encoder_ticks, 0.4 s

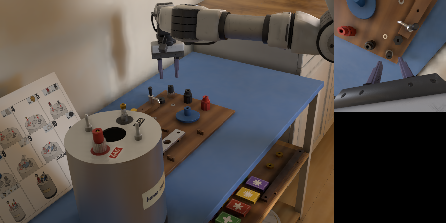R joints -6 91 105 69 83 77 1, 796 -283 100, -1 1 -100, 88 47 -1, 43. Torso joints 629. Base. Camera 215 1001 776, 36 -78 -51, -92 -39 -5
1974,3081,3245,2832,2994,2922,2054,43,629,0,0,2048

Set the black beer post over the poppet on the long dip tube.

1973,3073,3248,2833,3000,2911,2053,43,629,0,0,2048
